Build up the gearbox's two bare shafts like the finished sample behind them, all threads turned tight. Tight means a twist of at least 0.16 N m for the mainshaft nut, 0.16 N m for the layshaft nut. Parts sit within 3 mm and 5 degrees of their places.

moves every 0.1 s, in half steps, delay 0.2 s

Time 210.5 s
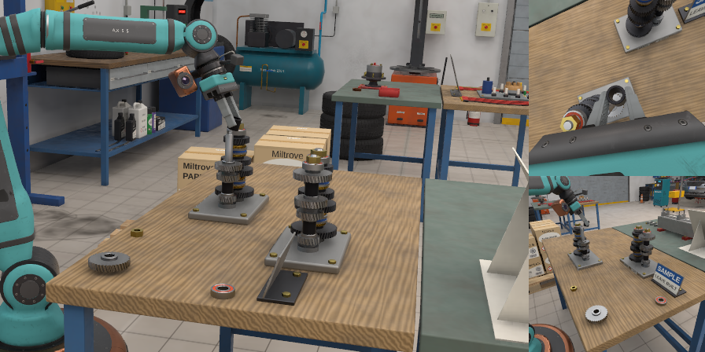C514 R486577701552584485473500404029

R491502531498476478500
hold
hold
R498500502
hold
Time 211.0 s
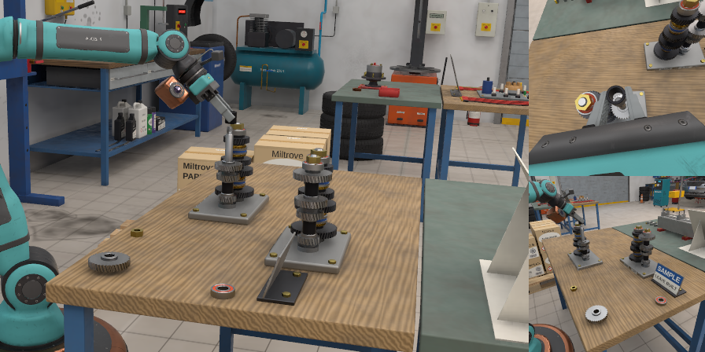C514 R485576709570571496494500400029

hold
hold
R496508501
R496520501
R496530501
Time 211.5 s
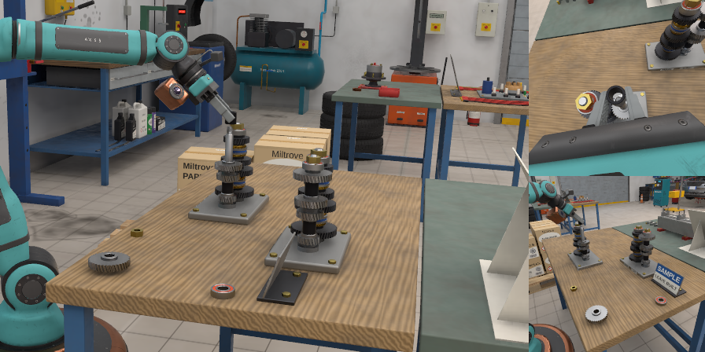C514 R485577709570571496495500400029

R496536501
R498538500
R498542500
R498556500
R496570501
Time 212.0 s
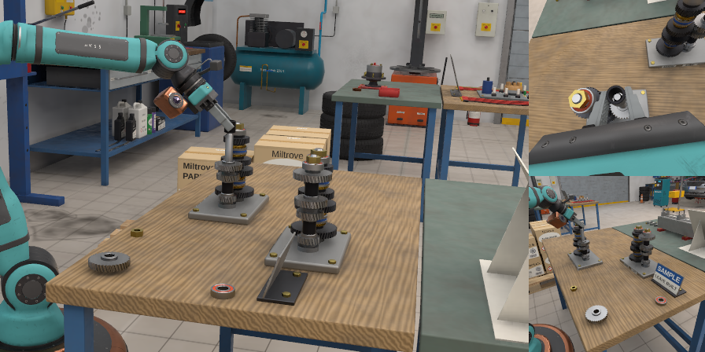C514 R484583709571571496495500400029

R496576501
R498572502
R498556500
R498540500
R498522500
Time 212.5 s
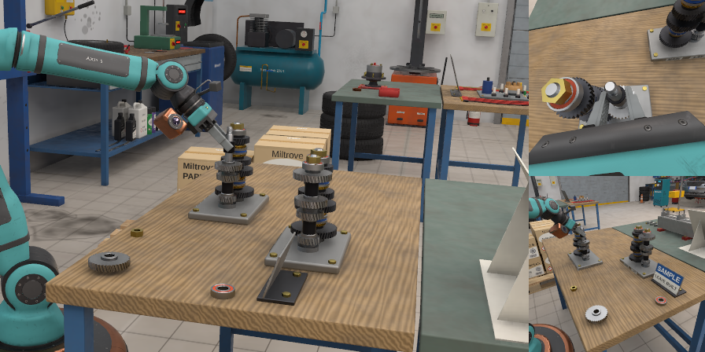C514 R484597709571571496495500400029

R498512500500500500517
hold
hold
hold
hold
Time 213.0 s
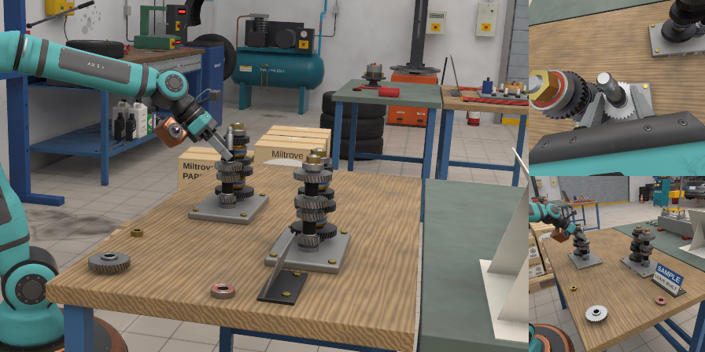C514 R484601709570571496495500400046

hold
R480498500
R460500494
R428504474500506500500
R407508445500514500500
R401514408500524500500
R409520379500530500500
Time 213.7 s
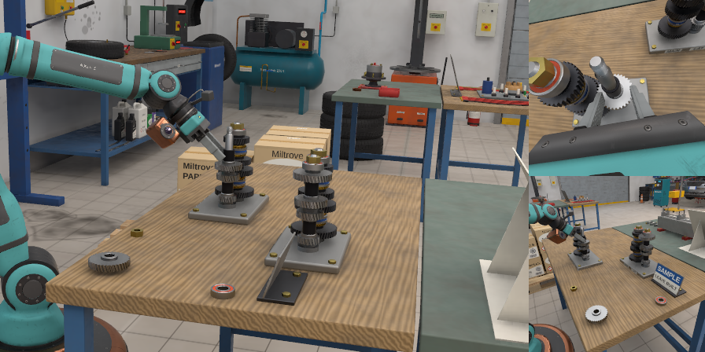C514 R476602705570571495492500400046

R425524357500536500500
R439528343500538500500
R448528339500540502500
R452530340500540504500
R453530344500540506500
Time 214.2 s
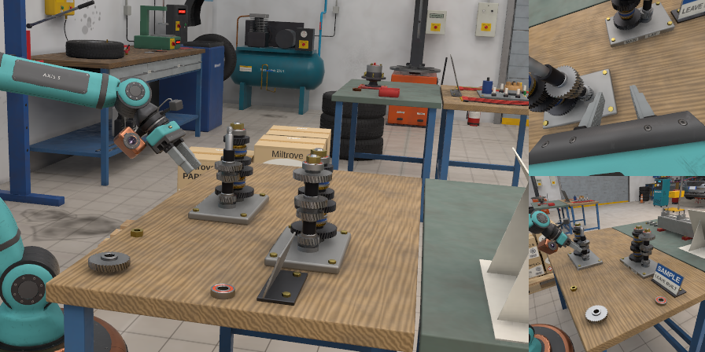C514 R461607679568571480471501404046

R451530350501540506540
R447530356503538510540
R443532365507538513540
R437534369509538518519
R436534371512538521500
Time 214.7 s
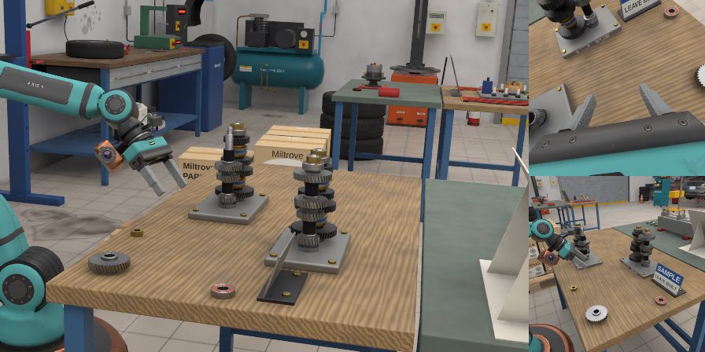C514 R453612653559574467450501413089

R434534372516540522500
R434534371519542523500
R434534370520544522500
R432534369524544522500
R431534367524546521500
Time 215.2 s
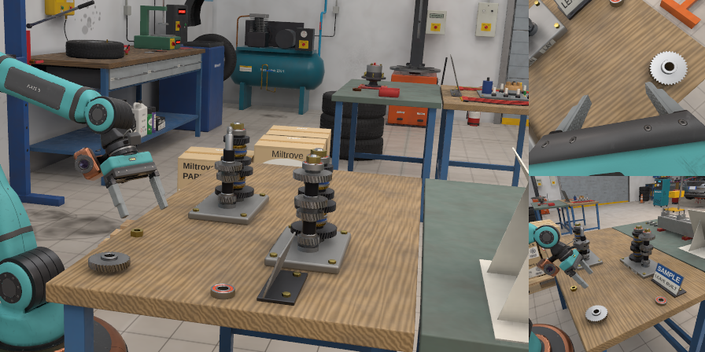C514 R439620625537585463427501431097

R437530379524542519500
R449524402518534515500
R465514434514524510500
R480508463
hold
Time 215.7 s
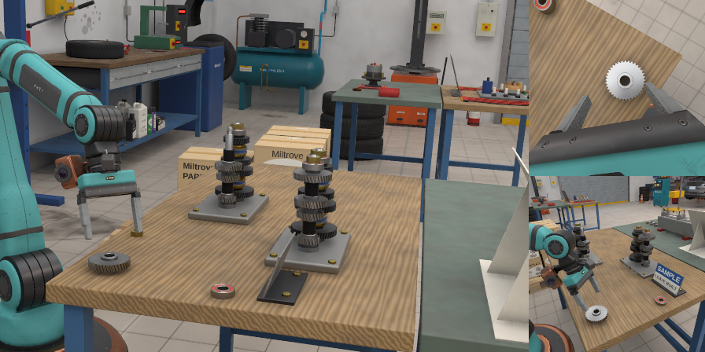C514 R428625604518593469413501451097

hold
hold
hold
R501514494
R505530489
R507548483
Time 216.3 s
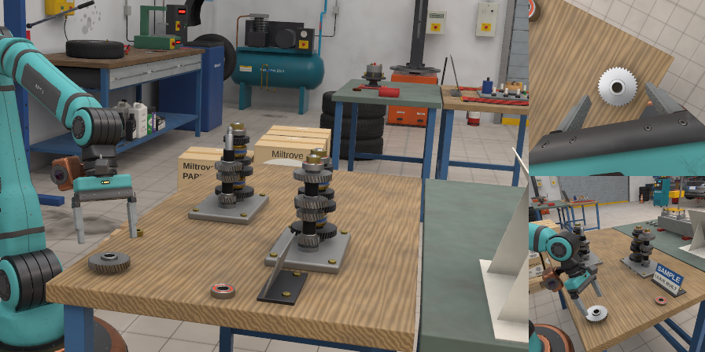C514 R427626602516594470411500454097

R509556479
R509552481
R505540487
R503524493
R499512498
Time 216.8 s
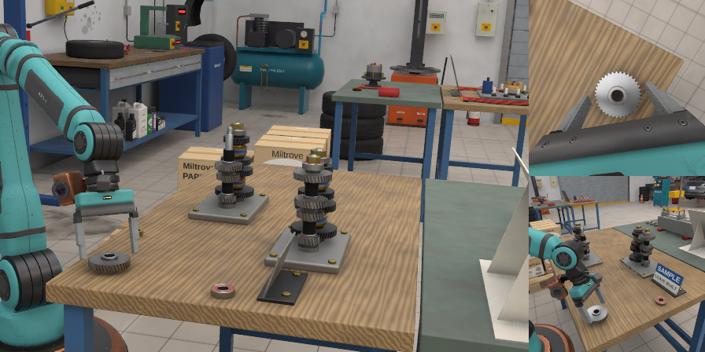C514 R429635599516594470411500454097

hold
hold
hold
R497498500500500500471
hold
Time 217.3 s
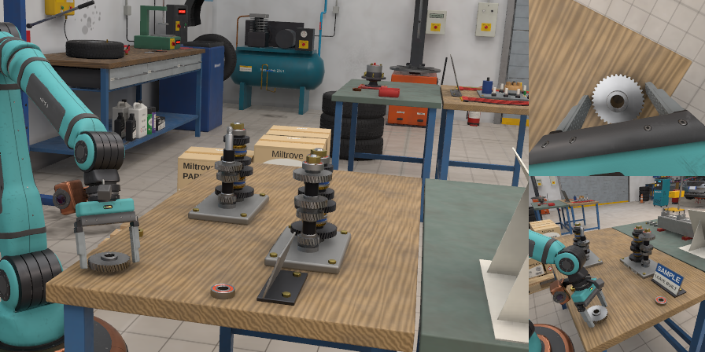C514 R429638598516594470411500454097

R499500498
hold
R500500500
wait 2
R501482504500502500500
R505464514
R519434540500504500500
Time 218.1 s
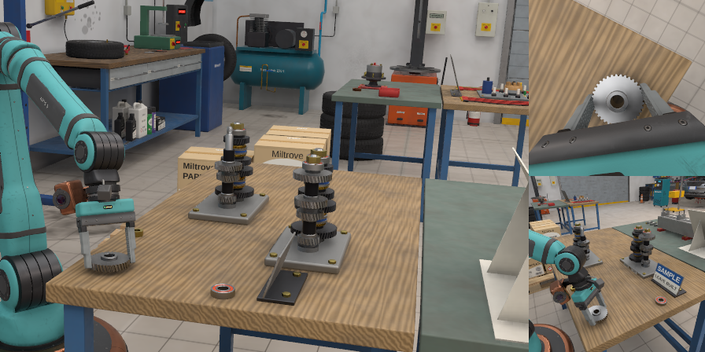C514 R429638598516594470411500454079

R532412571500504500500
R546402600499506498500
R555408616499508498500
R560416626499508498500
R561428630502510499500
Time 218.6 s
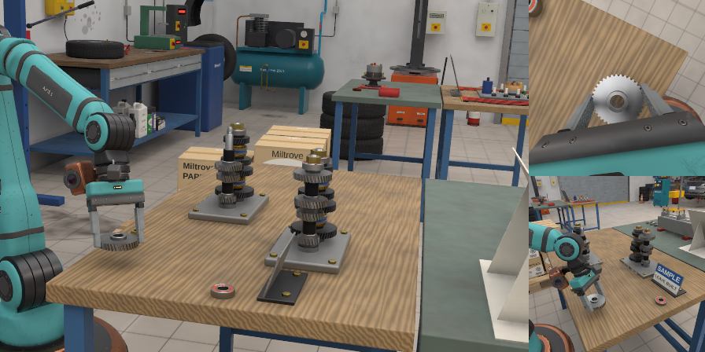C514 R434625609514594469410499457079

R562430630502510499500
R562432629502510499500
R563430628501510499500
R565426633501512499500
R565420634501514499500
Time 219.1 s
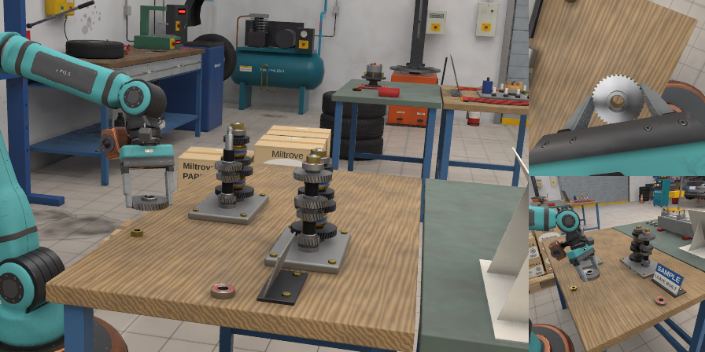C514 R447612634512594467407499464079

R567412635501518499500
R565408633501520499500
R566402631501522499500
R565400628500522500500
R564398628500524500500
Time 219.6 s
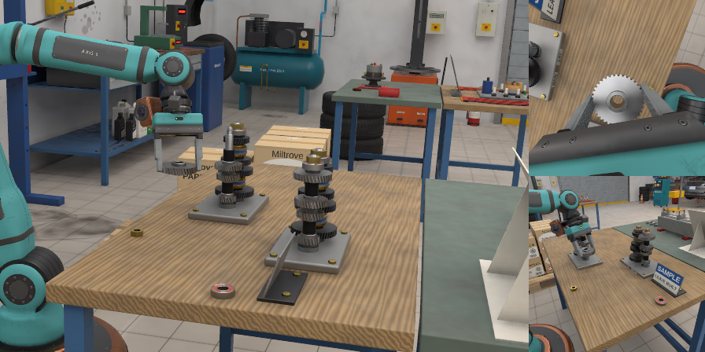C514 R460596659509594466403500474079

R564406631500528500500
R566418636501532498500
R567440640501536498500
R567464643501538498500
R558486629500534500500
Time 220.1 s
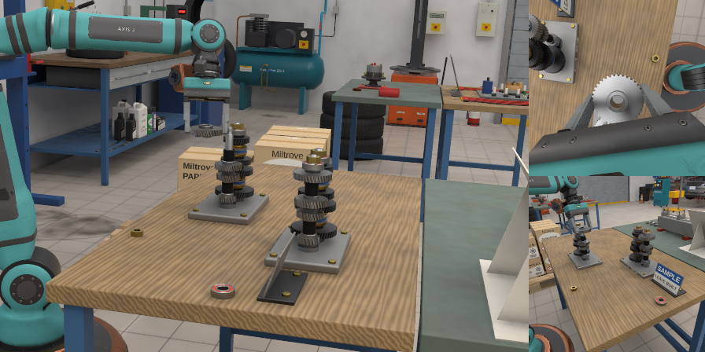C514 R472579684502594465400500493079

R544500603500528500500
R527506569500518500500
hold
R505500517
R501496504502502501500
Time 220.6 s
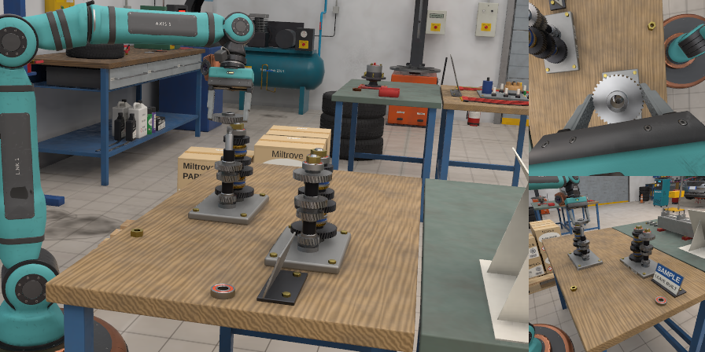C514 R482577705496594465401500512079

hold
hold
hold
hold
hold
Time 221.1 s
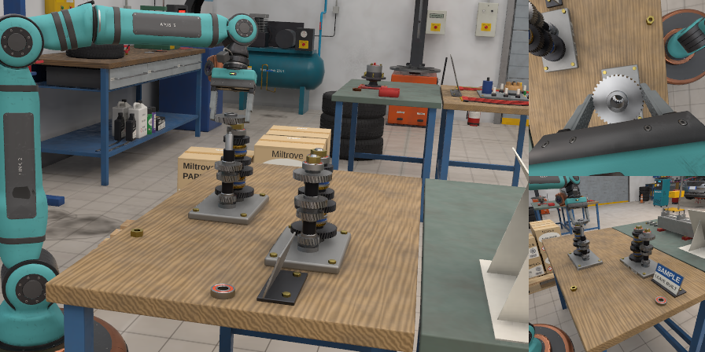C514 R483578707495594466401499513079

hold
R497494497
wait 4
R497504501
R496516501
R496526501
R497532501
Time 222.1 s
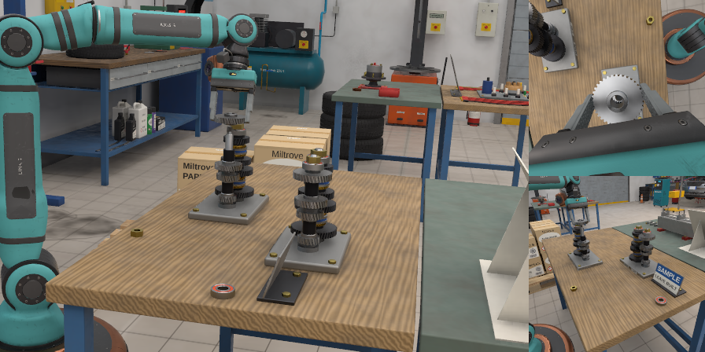C514 R483578706495594466401499513079

R498534499
R498538499
R496544499
R498548499
R498544499
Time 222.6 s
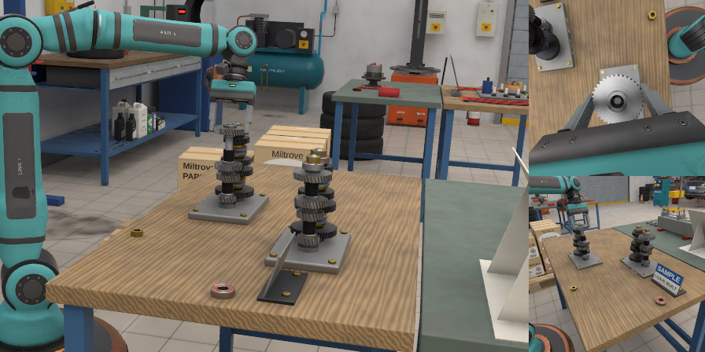C514 R483587707495594466401499513079

R498532499501500498500
R497518501
R498510499501500498518
R498504499500500500500
hold
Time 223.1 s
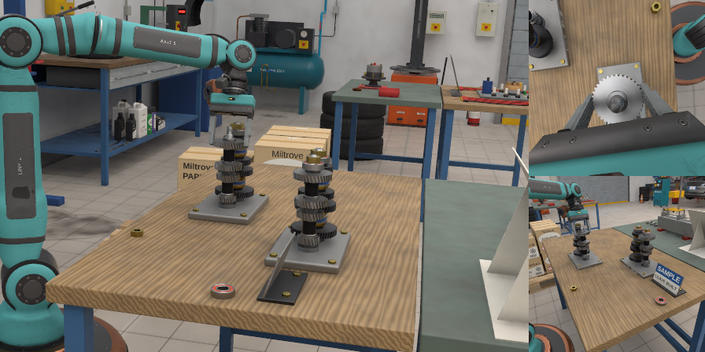C514 R483594707495594466401500513094

hold
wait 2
R498496499
R498494493498500499500
R497492461496498501500
R492490419491498501500
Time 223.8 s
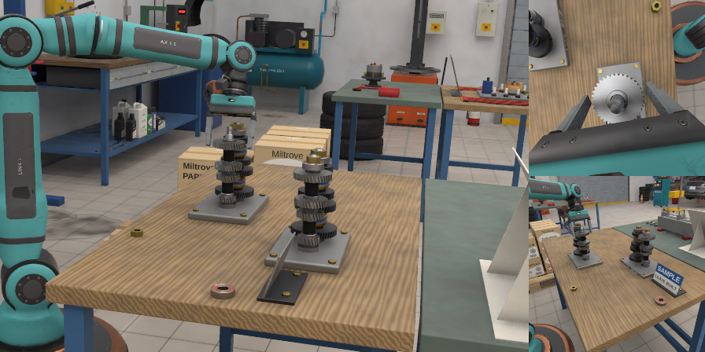C514 R483594707495594466401500513097

R487488375491498501500
R484488348489498501500
R485490334489498501500
R488498327485498500500
R493512327483498501500
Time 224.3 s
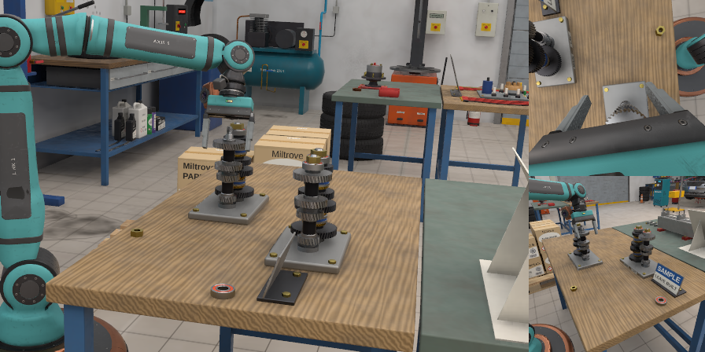C514 R481593688495592461401500512097

R499526327481498501500
R505542331481498503500
R510554335483498502500
R511560338485496501500
R513560337487494501466
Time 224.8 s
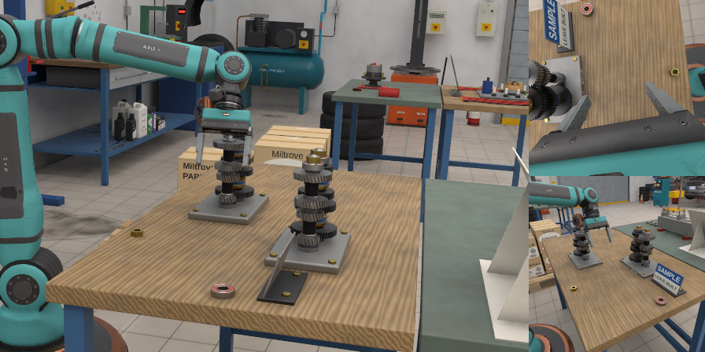C514 R481599652494587451401500511097

R512558337490492500500
R511556336492490500500
R511556336494490499500
R511556336494490501500
R511554336494490499500
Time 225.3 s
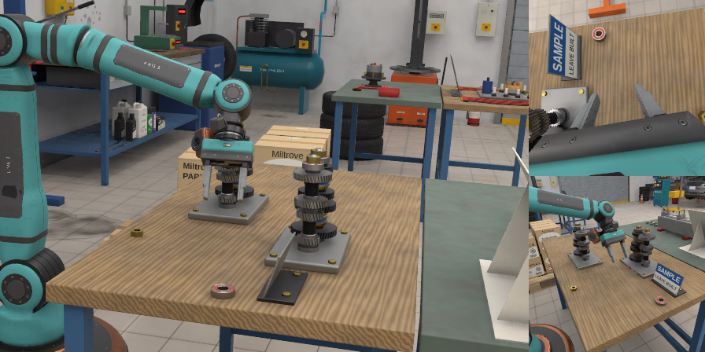C514 R484610620496584446400500506063

R510554337494488500500
R510552341494490498500
R510548351496490499500
R508538377496492499500
R505528409
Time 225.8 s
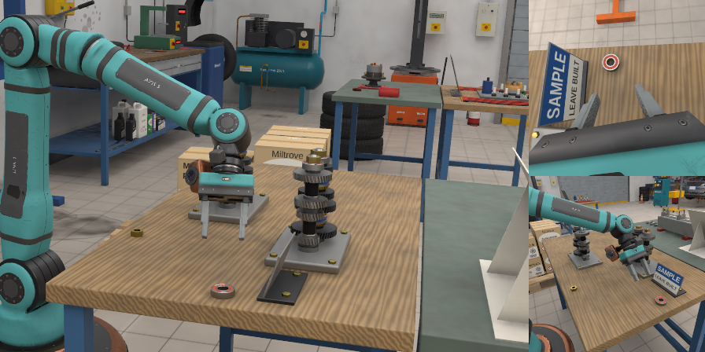C514 R486620591500583444400500500063

R503516446
R501506473498498499500
hold
hold
hold
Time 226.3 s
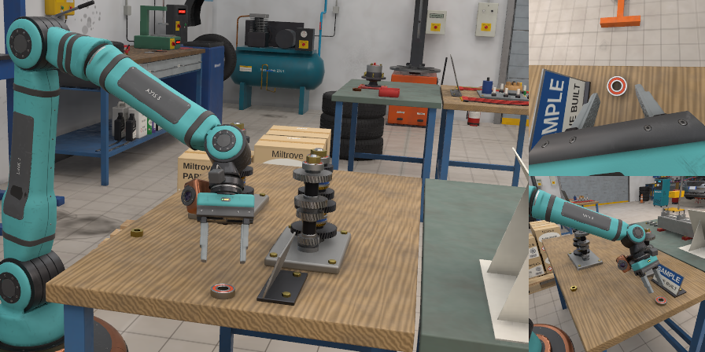C514 R487625576502582443400500497063

hold
R499498502
hold
R501498504
hold
R501498504
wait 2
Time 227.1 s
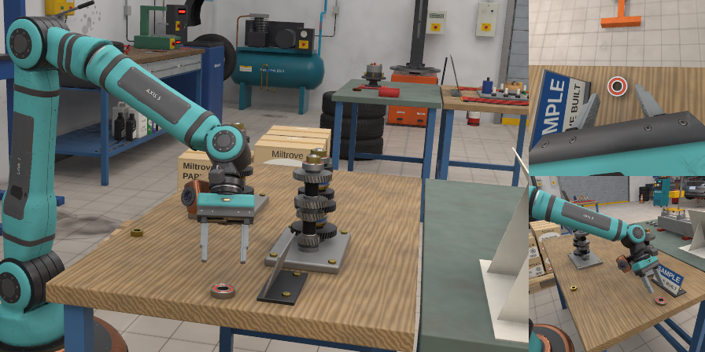C514 R488625577502582443400500496063

hold
R498514493
R500530481
R500548468
R500556462
R499552466
R498540476
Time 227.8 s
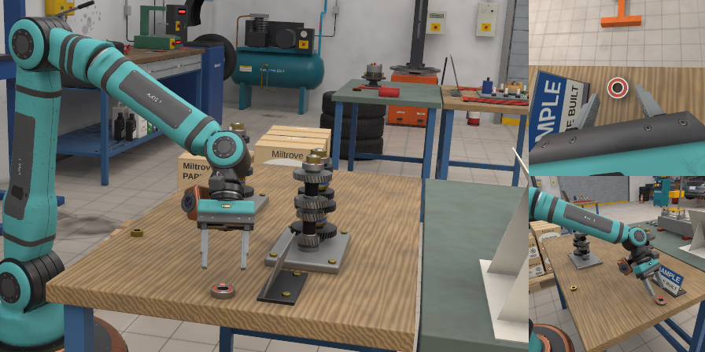C514 R488631574502582443400500496063

R498526487
hold
hold
hold
R499498502500500500471
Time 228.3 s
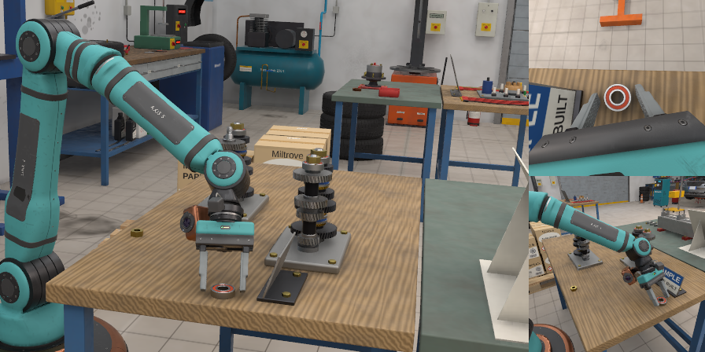C514 R488638569502582443400500496063

hold
R499498502
hold
hold
hold
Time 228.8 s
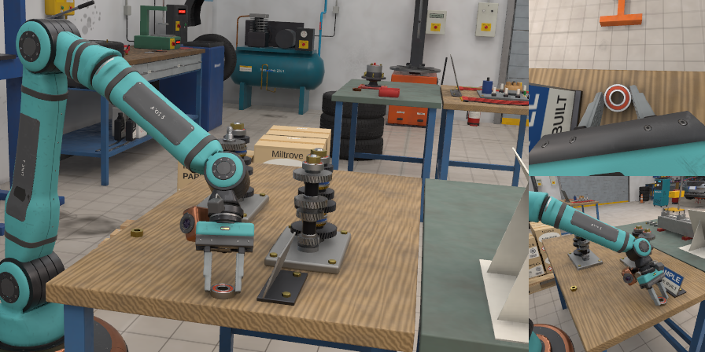C514 R488638569502582443400500496046

R499482508
R498464518
R496438549
R495422583498502499500
R495418619498504499500
R494422642500506500500
R493432654500506500500
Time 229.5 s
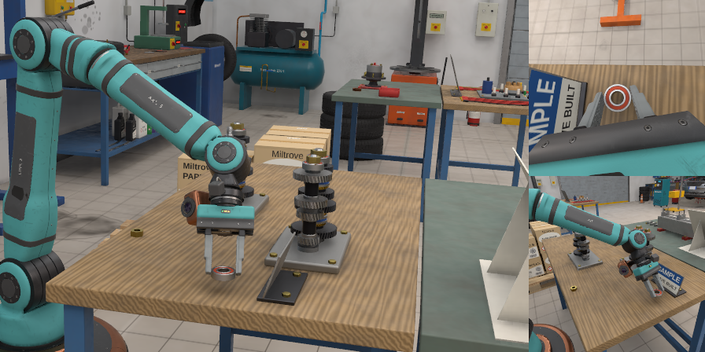C514 R487627580502582442400500497046

R491438659500506500500
R491442663500506500500
R490444664502506501500
R492442662502506501500
R491440662
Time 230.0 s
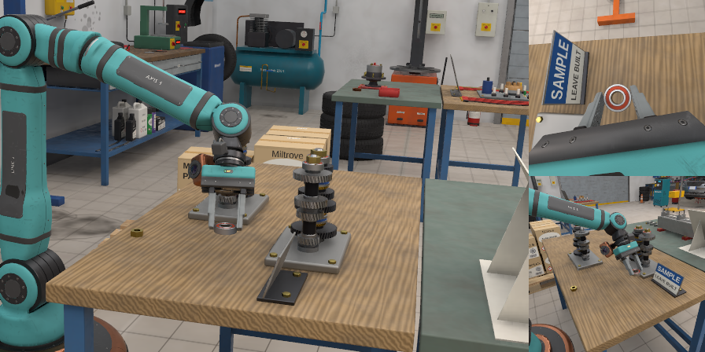C514 R486615610499581442400500501046

R493436660502504501500
R493432658500504500500
R494426656500506500500
R493422653
R495418651502506500500
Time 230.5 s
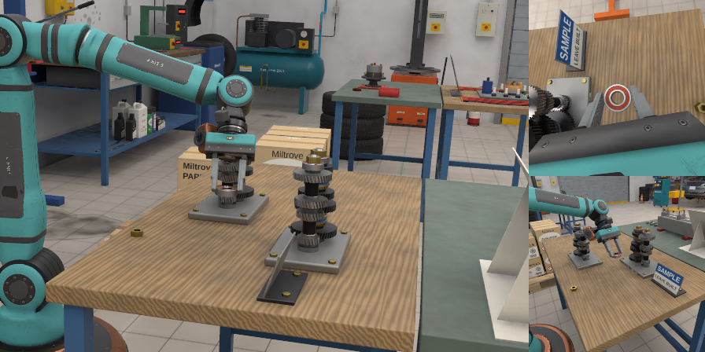C514 R485603641497581442400500505046

R495414649
R494412649502506500500
R494414651500506500500
R494420652500508500500
R493430656500510500500
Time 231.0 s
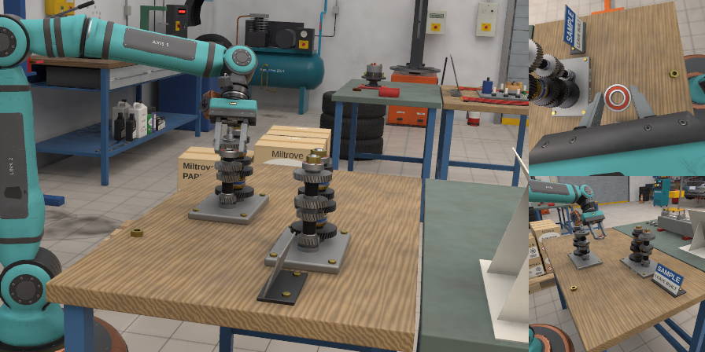C514 R484588668495582442400500508046

R492448656500516500500
R489466651502518500500
R490486626502518500500
R492498594502516500500
R495502556
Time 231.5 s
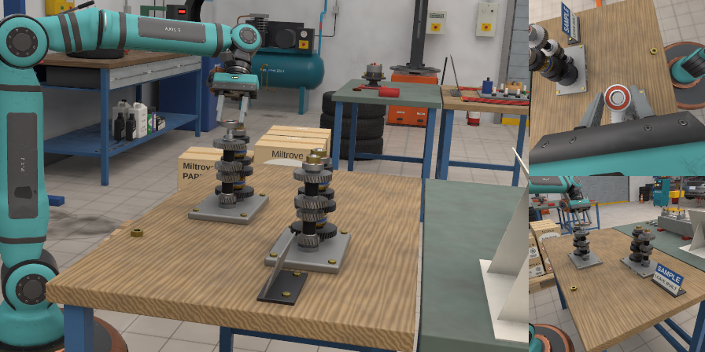C514 R483577698491582443401500516046

hold
R497500510500504500500
hold
hold
hold
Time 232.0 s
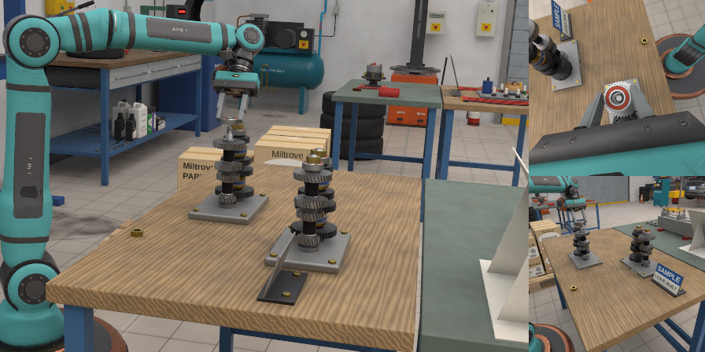C514 R483577707487582444402500522046

hold
hold
hold
R496498496
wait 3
R498496498
hold
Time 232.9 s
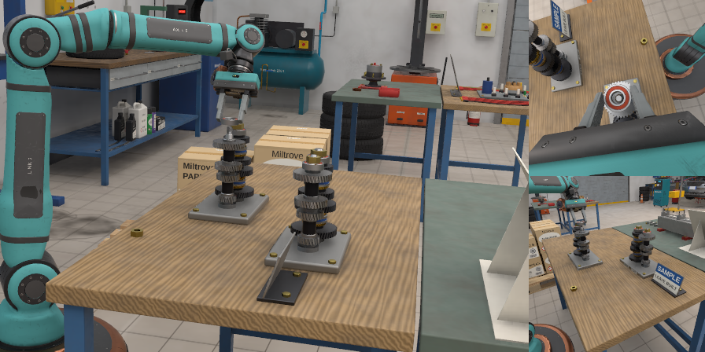C514 R482578707487582444403500522046

hold
R498506498
R498516500
R498526500
R496530500
R496532500
R496532500
R498528500
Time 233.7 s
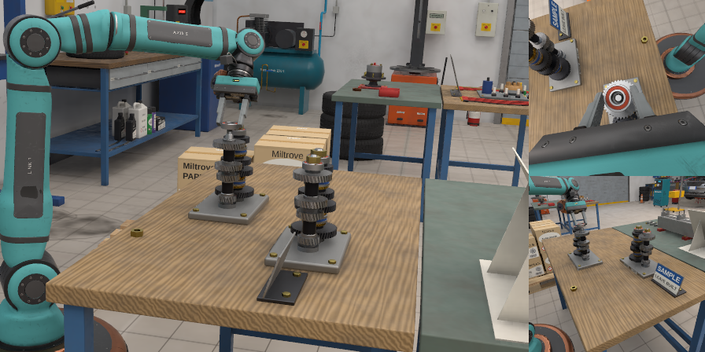C514 R483581707487582444403500522046

R498522498
R498514498
R498506498500500500517
R498502498
hold
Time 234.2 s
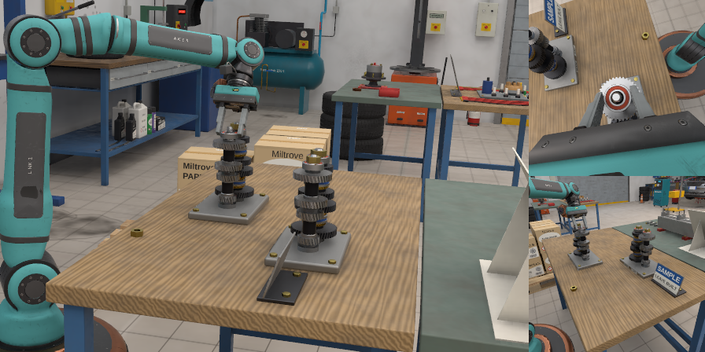C514 R482587707487582444403500523046

R498500498
hold
hold
R499496512502498500500
R501490520504498498500
R495478510510498497500
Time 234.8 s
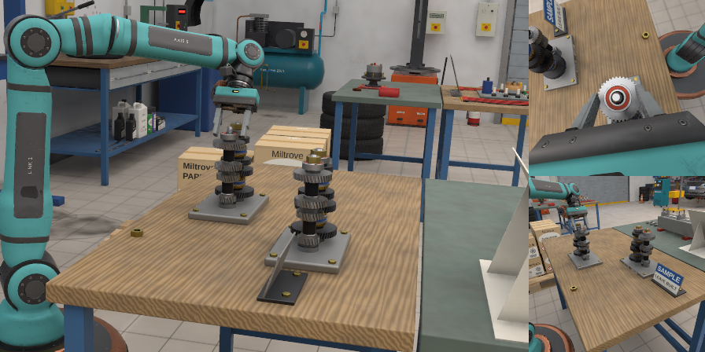C514 R483588707487582444403500522063

R489464487516496495500
R474458452522494496500
R463464426525490494500
R446498411525486495500
R435536407523482495500
